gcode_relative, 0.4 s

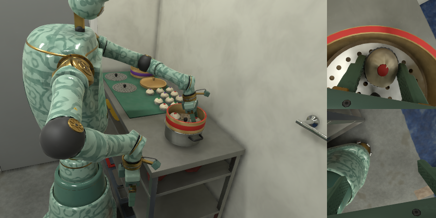R 239 -380 892, -1 0 -100, 1 -100 0, 110. L 586 -31 969, 32 -17 -93, -44 -90 1, 51. Base. Camera 176 -1009 1579, 21 86 -47, 98 -18 10

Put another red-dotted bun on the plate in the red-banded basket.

T2 G91 G1 X0.0 Y0.7 Z0.3 A0.0 B0.0 C0.5 S71.7
